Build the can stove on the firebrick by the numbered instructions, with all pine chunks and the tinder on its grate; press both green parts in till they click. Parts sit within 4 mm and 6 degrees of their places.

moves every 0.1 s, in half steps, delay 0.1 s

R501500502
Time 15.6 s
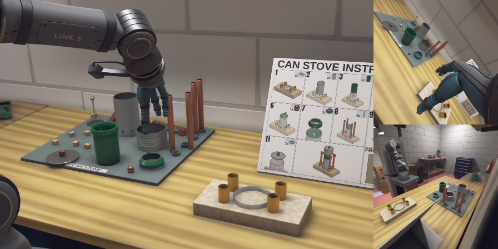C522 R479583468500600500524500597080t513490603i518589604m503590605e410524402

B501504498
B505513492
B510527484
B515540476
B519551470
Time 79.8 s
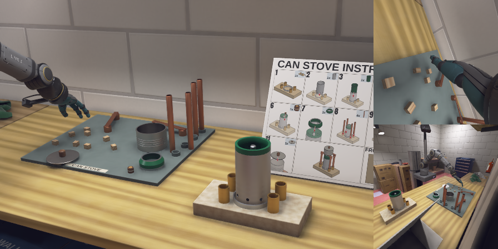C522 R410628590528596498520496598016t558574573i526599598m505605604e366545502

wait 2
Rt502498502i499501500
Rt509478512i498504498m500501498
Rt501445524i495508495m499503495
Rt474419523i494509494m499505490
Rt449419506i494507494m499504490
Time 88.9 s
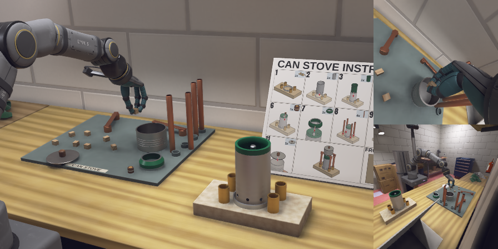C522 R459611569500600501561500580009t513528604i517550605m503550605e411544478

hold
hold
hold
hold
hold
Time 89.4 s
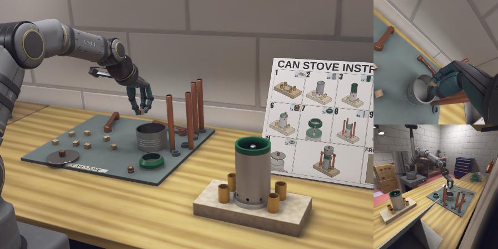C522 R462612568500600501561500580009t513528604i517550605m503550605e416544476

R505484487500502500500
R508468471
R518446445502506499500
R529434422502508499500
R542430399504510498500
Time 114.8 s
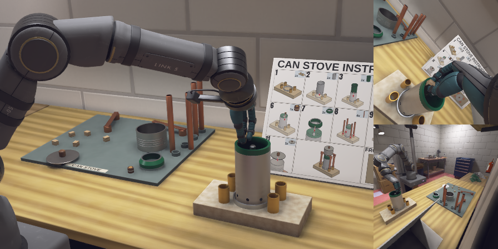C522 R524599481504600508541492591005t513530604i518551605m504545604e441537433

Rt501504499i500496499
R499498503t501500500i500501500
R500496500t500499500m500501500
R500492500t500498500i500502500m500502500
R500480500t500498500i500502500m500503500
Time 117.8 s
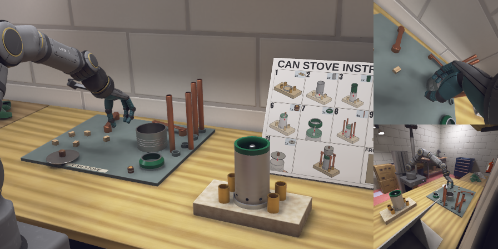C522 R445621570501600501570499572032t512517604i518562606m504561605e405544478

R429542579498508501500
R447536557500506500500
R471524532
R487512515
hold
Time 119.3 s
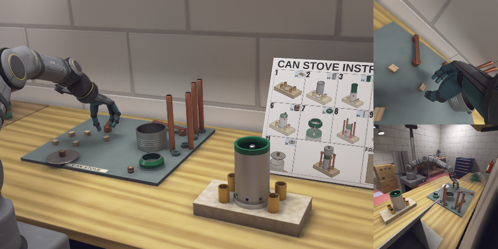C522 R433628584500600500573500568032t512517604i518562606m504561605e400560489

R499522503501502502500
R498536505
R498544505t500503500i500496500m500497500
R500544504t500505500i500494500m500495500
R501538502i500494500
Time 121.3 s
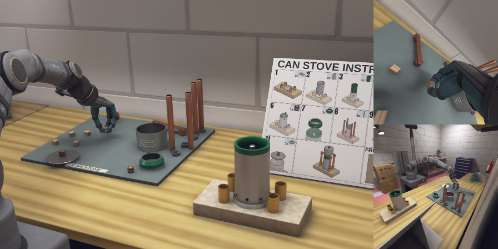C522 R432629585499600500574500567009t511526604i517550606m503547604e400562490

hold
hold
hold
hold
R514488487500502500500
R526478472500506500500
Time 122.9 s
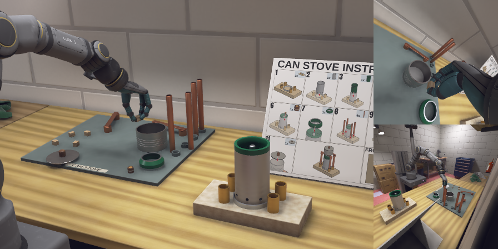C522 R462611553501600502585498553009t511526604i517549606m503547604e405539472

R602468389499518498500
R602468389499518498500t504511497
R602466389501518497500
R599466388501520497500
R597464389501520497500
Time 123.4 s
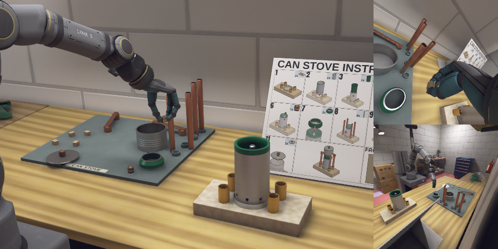C522 R482605532503600503591497542010t512526605i517550606m503547604e410533462

R597462389499520498500
R595462388499518498500
R595462388498518496500
R594464386500520496500
R593466384500520496500
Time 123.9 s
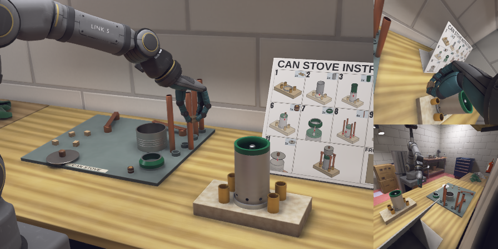C522 R500598510505600502595495531010t513526605i517550606m503547604e414530454

R593472384500520496500
R592478382498520496500t502511497m500500501
R592486382498520496500
R590492383498520496500
R578506395500518496500
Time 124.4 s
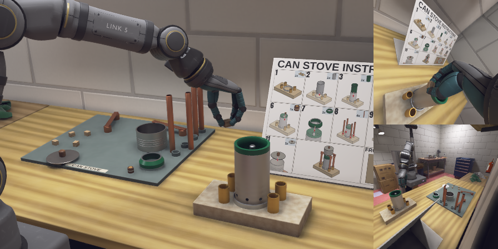C522 R518593488507600501598493517010t512526605i517550606m503547605e419529450

R564518416501514497500
R540534445
R522540472
R508532489
R504520498
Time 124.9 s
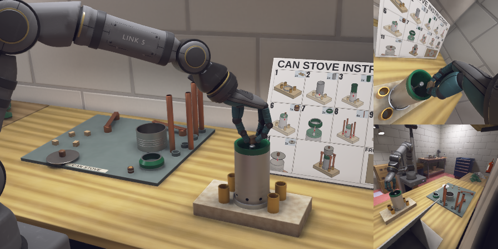C522 R528597475508600501599491510010t512526605i517550606m503547605e425531450

hold
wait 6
R498500501
hold
hold
hold
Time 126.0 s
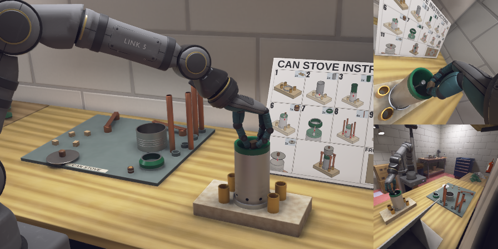C522 R528599474509600501599491510010t512526605i517550606m503547605e426532450

hold
R501498502t501506499i500495499
R501496502t500499500i500499500
Ri500501500m500501500
R500492500t500498500i500501500m500502500
R500480500t500498500i500502500m500503500
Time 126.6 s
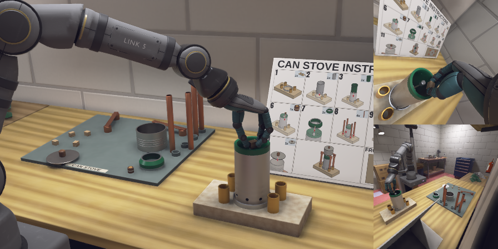C522 R528599475509600501599491510012t512524605i518551606m503547605e426532450

R495466504t500497500i500503499m500504500
R470464526500496500500t501497500i500506499m500506500
R439470549500490500500t501500499i500503499m500504500
R410486572499484503500t501496500i500506500m500508501
R394498584499482503500t500497500
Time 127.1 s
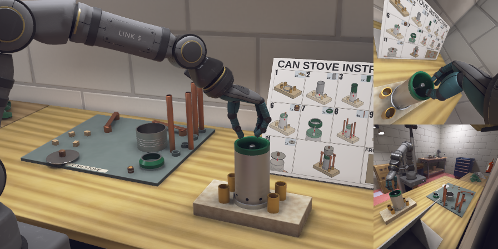C522 R525594477509600501599491512020t512521605i518556605m503554605e422530449

R386508591499480503500m500505500
R385514593499480503500
R383518594499480503500
R385520593499480503500
R385522593499480503500
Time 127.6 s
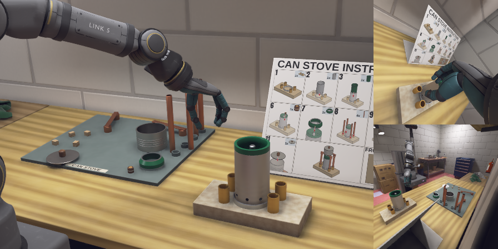C522 R504595494507600502597492524028t512519605i518560606m503560605e412526445

R384522592499480503500
R385524593500480504500
R383524594500478504500
R385526593499478503500
R384526592499478503500
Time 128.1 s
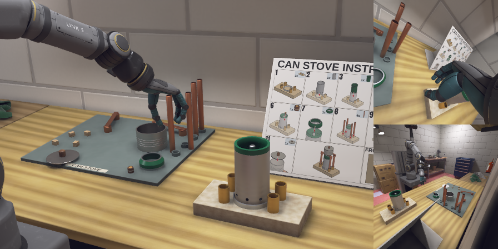C522 R481599512506600502593494537029t512519605i518560606m503560605e408525444

R384526592499480503500
R384524592499480503500
R385524593499480503500
R385524593499480503500
R387526592499480503500
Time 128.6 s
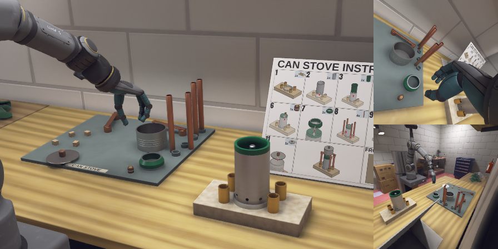C522 R459604530504600502587496549029t512519605i518560606m503560605e404527449

R386526591499480503500
R386528591499480503500
R384530592499480503500
R387534592501480502500
R386536591501478502500
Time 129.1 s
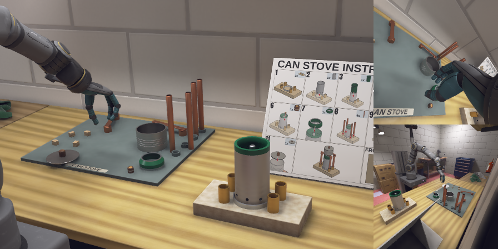C522 R437609548503600501580497560029t512519605i518560606m503560605e400531460

R388540590499478503500
R390540589499480503500
R390544589499480503500
R390546589499480503500
R394550584501480502500
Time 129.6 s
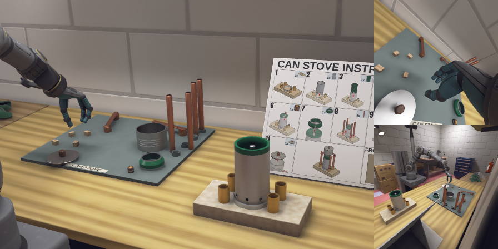C522 R415617565501600500571499571029t512519605i518560606m503560605e394539472

R402550578501480502500
R421546562501484502500
R444536545501488502500
R468524526
hold
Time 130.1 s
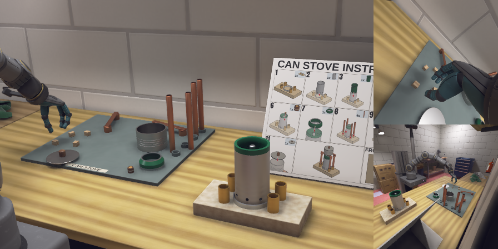C522 R397626580501600500562500579029t512519605i518560606m503560605e389553484

hold
hold
hold
hold
R502498499
hold
hold
hold
hold
R504498498
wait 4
R499510503
R498524505
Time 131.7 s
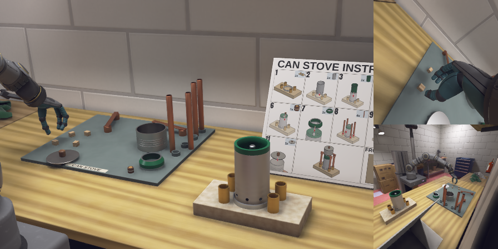C522 R395628581500600500561500579029t512519605i518560606m503560605e389555485

R496538506
R496546506t500504500i500496500m500498500
R497544504t500506500i500494500m500496500
R498540501t500506500i500494500m500496500
R500528500t500505500i500494500m500495500
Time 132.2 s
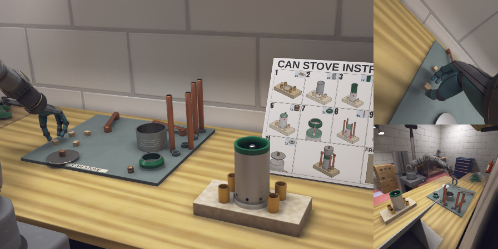C522 R394634582500600500561500579023t513522605i518557606m503559605e388559487

Rt500504500i500494500m500496500
Rt500504500i500494500m500495500
R502500499t500505500i500493500m500495500
Rt500500499i500499499m500495500
R502500499498500501500i500499499m500495500
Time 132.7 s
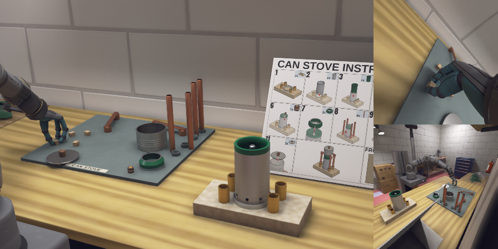C522 R394638582500600500561500579011t512527605i518550606m503552605e388560488

Rt501506498i500494498m500500499
R502496499t501511498i500491498m500500499
R502486499t501515496i499490497m500499498
R502472499m500497499
R502456499
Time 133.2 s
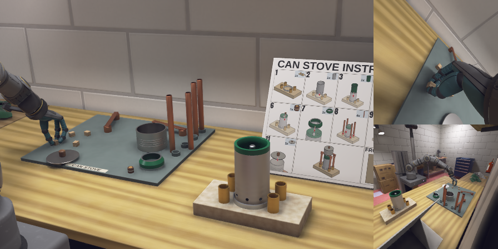C522 R394637582500600499561500579009t512528604i518548606m503551605e388560488

R502442499
R504442498
R504452498
R502468499
R502484499
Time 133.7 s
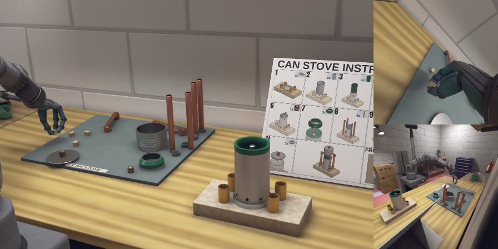C522 R394628582500600500561500579009t511528604i518548606m503551605e389556486

hold
Rt503512496
hold
hold
R515488490500502500500
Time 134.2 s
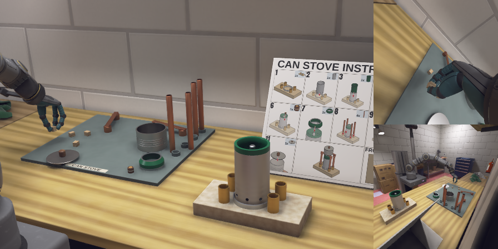C522 R394626582500600499561500579009t512528604i518548606m503550605e389556485

R530476479
R558462459502504499500
R580454441502506499500
R598450428
R608448419500506500500
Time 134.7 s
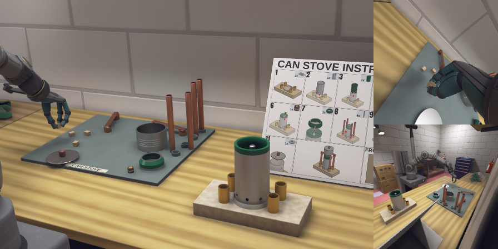C522 R400622578500600500562500578009t512528604i518548606m503550605e391549481

R612452415500506500500
R616454413500508500500
R617458412502508499500
R617462412502508499500
R619466411
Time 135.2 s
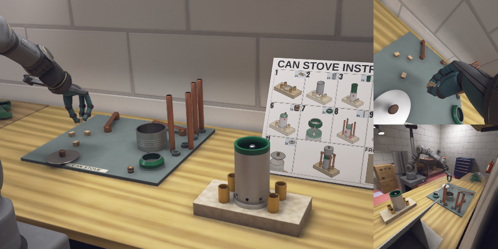C522 R421613562500600501565499576009t512528604i518548606m503550605e398536468

R618468409500508500500
R618472409499508498500
R618474409499508498500
R618476409501508497500
R618476409502508499500
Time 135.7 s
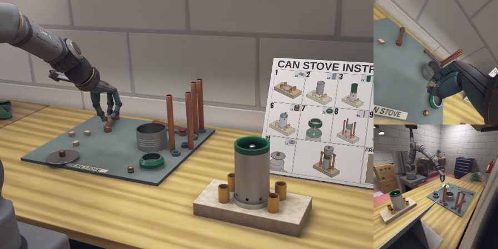C522 R444607545501600502569498572008t512528604i518548606m503550605e405529455

R618476408502508499500
R618476408502508499500
R617476406501508497500
R617474406501508497500
R616476404501508497500
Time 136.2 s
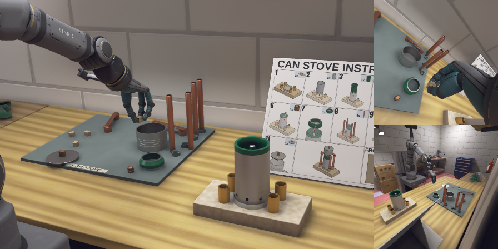C522 R467602527502600503572496569008t512528604i518548606m503550605e408526446

R614474405501508497500
R614476405501508497500
R613476403501508497500
R612476401501506497500t504512497i499490496m501496498
R612478401501506497500
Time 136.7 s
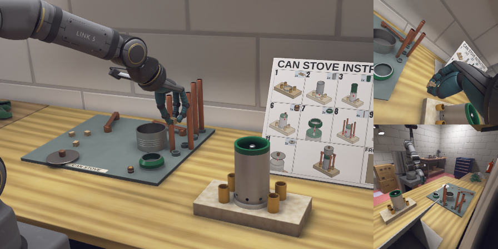C522 R488598509504600504576495565008t512528604i518548606m503550605e412525441

R611478399501506497500
R610480400501508497500
R609482399501508497500
R606486402501508497500
R593498413501508497500t501513496i500490497m500498499
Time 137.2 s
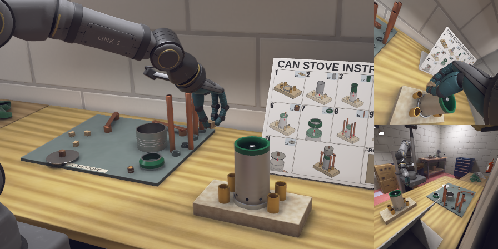C522 R510594490505600505579493561009t514527605i517548606m504549604e419527442

R577512429501506497500
R549528454
R526538476
R509532491
hold
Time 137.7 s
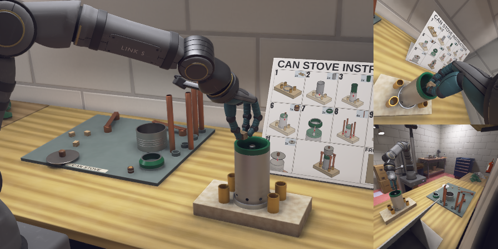C522 R524596477506600505581492558009t513527605i518548606m504550604e427530442

hold
hold
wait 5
R499500503
hold
hold
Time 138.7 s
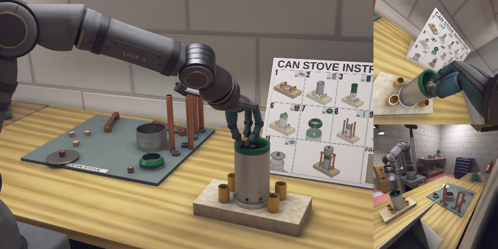C522 R524598477507600505581492558009t513527605i518548606m504550604e428531442

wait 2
Rt501506498i499495498m500499499
R501498502t501500500i500499500m500499500
R501496502t500499500i500501500m500501500
R501492502t500499500i500502500m500502500
R500478500t500498500i500502500m500503500
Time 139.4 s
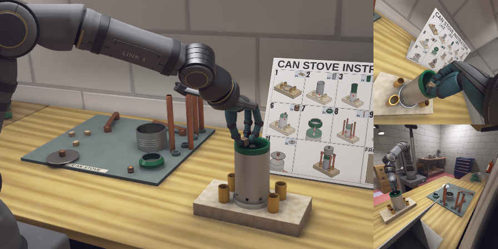C522 R524598477507600505581492558011t513525605i518549607m504550605e428530442

R495466504t500498500i500503500m500503500
R471468527500496500500t500497499i500507499m500504500
R440480556500490500500t500500499i500504499m500501500
R412500580498486501500t500496500i500507499m500506501
R399514593499484503500t500494500i500508500m500507501
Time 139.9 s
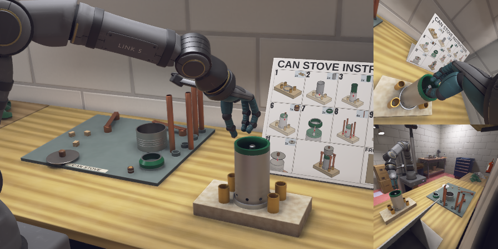C522 R521594480507600505580492559019t513523604i518555606m504555604e425529442

R392524599497482504500t500494500i500506500
R390528600497482504500
R389530601497482504500
R389532601497482504500
R389532601499482503500
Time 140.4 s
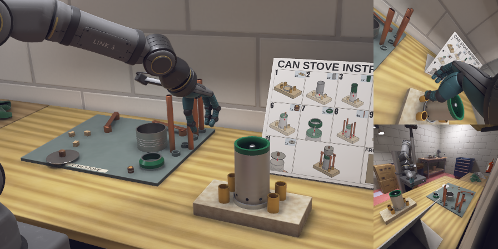C522 R500598498505600504573494568031t513517604i518562606m504561606e416526441

R390534600499482503500
R390534600498482501500
R391534601498482501500
R391536601498480501500
R390536602499480503500
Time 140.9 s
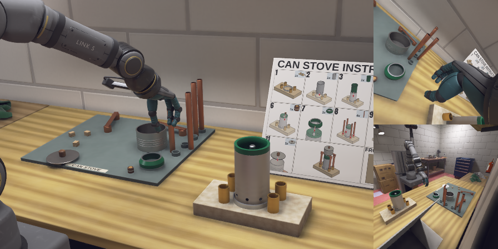C522 R479604517503600503565495576032t513517604i518562606m504562606e412526444

R389536601499480503500
R389534601499482503500
R390534600498482501500
R390534600498482501500
R390532600498482501500
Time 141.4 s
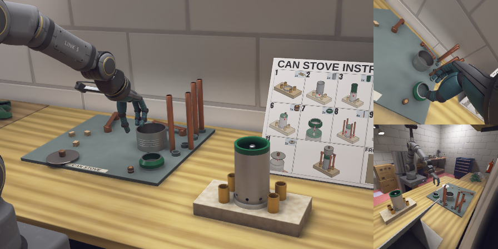C522 R458611537502600502555497584032t513517604i518562606m504562606e410528452

R390534598498482501500
R390534598498482501500
R390536598499482503500
R390536598499480503500
R391538597499480503500
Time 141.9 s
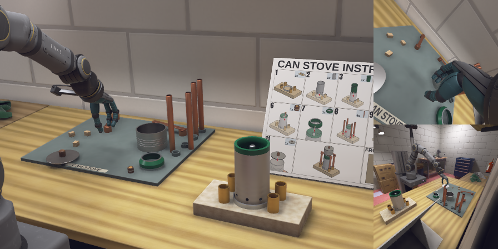C522 R436618556501600501544499590032t513517604i518562606m504562606e405534465

R394538593500482500500
R402538587500484500500
R419536570500486500500
R438532552501488502500
R464522531
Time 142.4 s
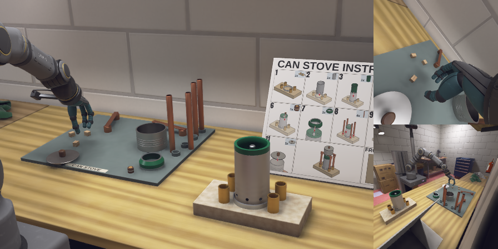C522 R416625573501600500533500594032t513517604i518562606m504562606e400544478

hold
hold
hold
hold
hold
hold
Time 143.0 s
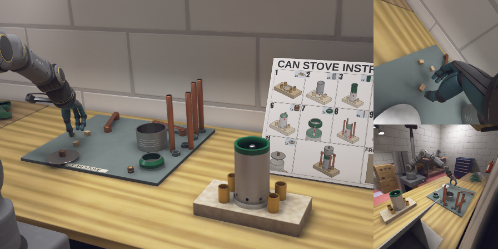C522 R412628577500600500530500595032t513517604i518562606m504562606e399547481

hold
hold
R504498498
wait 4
R498510501
R495524503
R493538503
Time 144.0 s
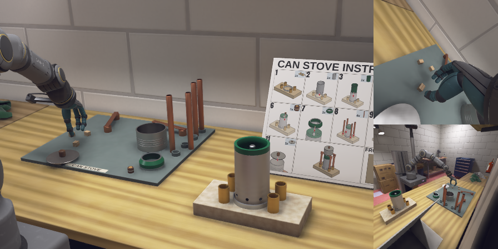C522 R412628577500600500530500595032t513517604i518562606m504562606e399547481

R495546503t500503500i500496500m500497500
R496546502t500505500i500494500m500494500
R498538501
R500526500t500504500i500494500m500494500
Rt500504500i500494500m500494500
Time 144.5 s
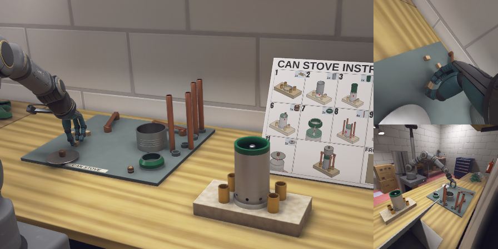C522 R411636578500600500530500595022t513521604i518556606m504556606e398551484

Rt500504500i500494500m500494500
Rt500504500i499494500m500494500
R502500499t500502500i499494499m500494499
Ri500497499m500499499
Rt500507498i500496498m500499499
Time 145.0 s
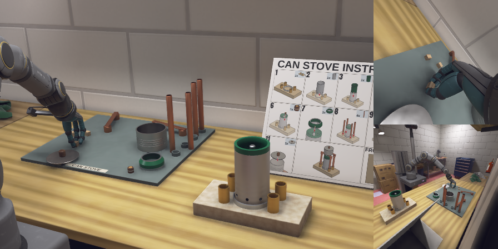C522 R411638578500600500530500595013t513523605i518549606m504548606e397552484

R502498499t501512497i500495498m500499499
R502486499t501512496i499493497m500498499
R502474499t502511497i499491497m500497499
R502456499i499490497
R502444499m500499500
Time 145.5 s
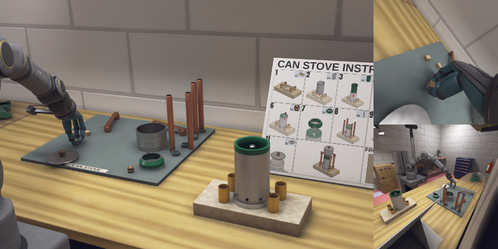C522 R411636578500600500530500595009t512527604i518550606m504547604e398551484

R502442499
R502452499
R502468499
hold
hold
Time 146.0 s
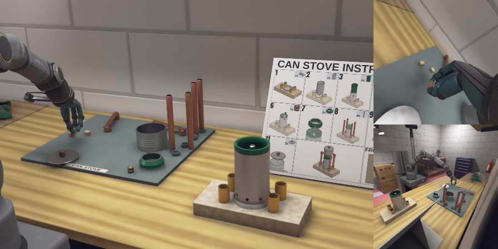C522 R411627578500600500530500595009t512527604i518550606m504546605e398548481

hold
hold
R514486489499502498500
R531474476499504498500
R558458454500506500500
R582450436500508500500
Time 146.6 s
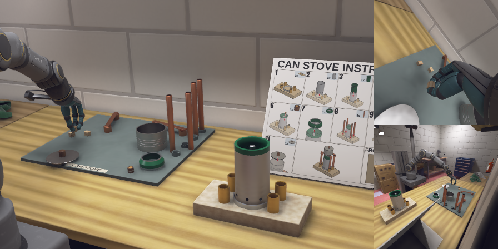C522 R412625577501600500531500595009t512527604i518550606m504546605e398546480

R599446421502510499500
R608446412502510499500
R613448408502512499500t504510497i499489496m500501500
R617452406502512499500
R618456405502512499500
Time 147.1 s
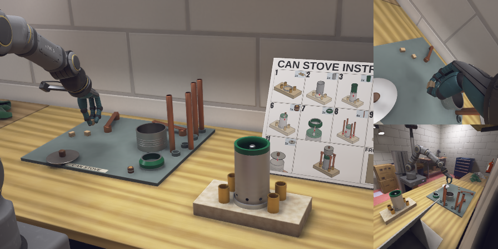C522 R430615563501600501536498593009t512527604i518550606m504547605e405536468

R620460404502510499500
R620462404502510499500
R619466402500510500500
R619466402501512497500
R619468402501512497500
